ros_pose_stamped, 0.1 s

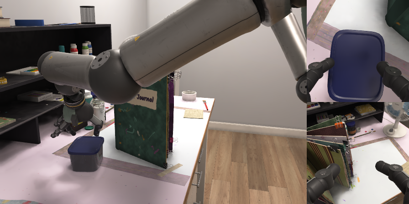R 640 -39 1192, 83 33 -44, 38 -93 1, 50, tips 0 -35 145, 23 102 129, 0 33 146, -23 102 129. L 673 426 881, 44 -27 -86, -53 -85 0, 61, tips 0 37 146, 23 -102 130, 0 -42 148, -23 -101 131. Camera -226 664 1246, 84 -47 -28, -49 -87 0
right_pose: {position: {x: 0.6400, y: -0.0394, z: 1.1921}, orientation: {x: -0.833, y: -0.166, z: -0.518, w: 0.096}}
right_gripper: {position: 0.0502}
right_thumb: {thumb_x: 0.0000, thumb_y: -0.0348, thumb_z: 0.1446}
right_index: {index_x: 0.0230, index_y: 0.1022, index_z: 0.1295}
right_middle: {middle_x: 0.0000, middle_y: 0.0331, middle_z: 0.1462}
right_ring: {ring_x: -0.0230, ring_y: 0.1023, ring_z: 0.1295}
left_pose: {position: {x: 0.6732, y: 0.4261, z: 0.8807}, orientation: {x: 0.926, y: -0.263, z: 0.259, w: 0.073}}
left_gripper: {position: 0.0607}
left_thumb: {thumb_x: 0.0000, thumb_y: 0.0366, thumb_z: 0.1456}
left_index: {index_x: 0.0230, index_y: -0.1022, index_z: 0.1296}
left_middle: {middle_x: 0.0000, middle_y: -0.0419, middle_z: 0.1482}
left_ring: {ring_x: -0.0230, ring_y: -0.1005, ring_z: 0.1311}

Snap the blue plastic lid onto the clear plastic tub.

right_pose: {position: {x: 0.6363, y: -0.0414, z: 1.1929}, orientation: {x: -0.833, y: -0.166, z: -0.519, w: 0.096}}
right_thumb: {thumb_x: 0.0000, thumb_y: -0.0349, thumb_z: 0.1448}
right_index: {index_x: 0.0230, index_y: 0.1025, index_z: 0.1299}
right_middle: {middle_x: 0.0000, middle_y: 0.0334, middle_z: 0.1462}
right_ring: {ring_x: -0.0230, ring_y: 0.1025, ring_z: 0.1298}
left_pose: {position: {x: 0.6484, y: 0.4187, z: 0.9195}, orientation: {x: 0.926, y: -0.264, z: 0.259, w: 0.073}}
left_gripper: {position: 0.0617}
left_thumb: {thumb_x: 0.0000, thumb_y: 0.0401, thumb_z: 0.1455}
left_middle: {middle_x: 0.0000, middle_y: -0.0395, middle_z: 0.1472}
left_ring: {ring_x: -0.0230, ring_y: -0.1035, ring_z: 0.1281}
